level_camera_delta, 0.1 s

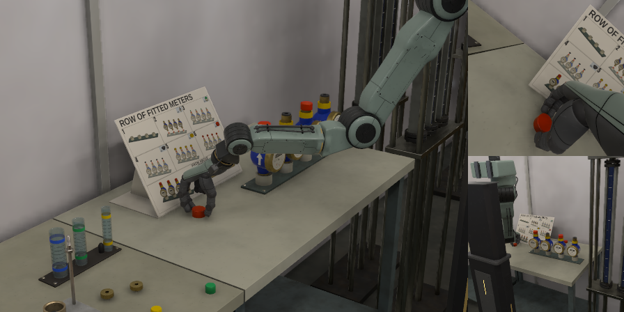R -98 917 1928, 1 100 0, -82 0 58, 44, tips 19 25 148, 31 87 150, 8 88 150, -14 49 79. Base. Camera 941, 0 37 93, 100 0 0

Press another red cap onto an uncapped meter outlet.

R500503500500500500494t500503500i500496500m500495500r500500500 B500500500
